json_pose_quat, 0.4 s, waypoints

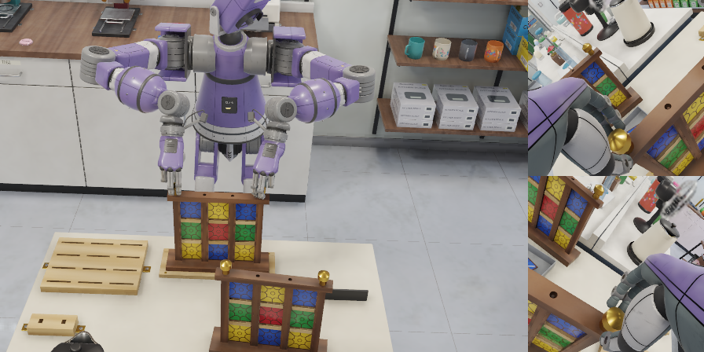R 559 -118 294, 0 -1 -100, 100 -1 0, 29, tips 14 24 124, 24 69 125, 6 69 125, -10 41 59. L 556 115 293, 0 0 -100, -97 26 0, 29, tips 15 -25 124, 24 -70 125, 6 -69 125, -11 -42 59. Base. Camera 2001 85 1367, -81 2 -58, -1 100 5
{"right": {"position": [0.559, -0.118, 0.294], "rotation": [0.002, 0.711, 0.703, -0.004], "gripper": 0.029, "thumb": [0.014, 0.024, 0.124], "index": [0.024, 0.069, 0.125], "middle": [0.006, 0.069, 0.125], "ring": [-0.010, 0.041, 0.059]}, "left": {"position": [0.556, 0.115, 0.293], "rotation": [0.001, 0.609, -0.793, -0.002], "gripper": 0.029, "thumb": [0.015, -0.025, 0.124], "index": [0.024, -0.070, 0.125], "middle": [0.006, -0.069, 0.125], "ring": [-0.011, -0.042, 0.059]}, "base": [0.000, 0.000, 0.000]}

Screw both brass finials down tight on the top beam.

{"right": {"position": [0.559, -0.118, 0.293], "rotation": [-0.001, 0.402, 0.916, -0.001], "gripper": 0.031, "thumb": [0.014, 0.025, 0.124], "index": [0.024, 0.070, 0.125], "middle": [0.006, 0.070, 0.125], "ring": [-0.010, 0.040, 0.065]}, "left": {"position": [0.557, 0.114, 0.293], "rotation": [0.000, 0.859, -0.512, 0.001], "gripper": 0.031, "thumb": [0.015, -0.024, 0.124], "index": [0.024, -0.069, 0.125], "middle": [0.006, -0.070, 0.125], "ring": [-0.010, -0.040, 0.065]}}
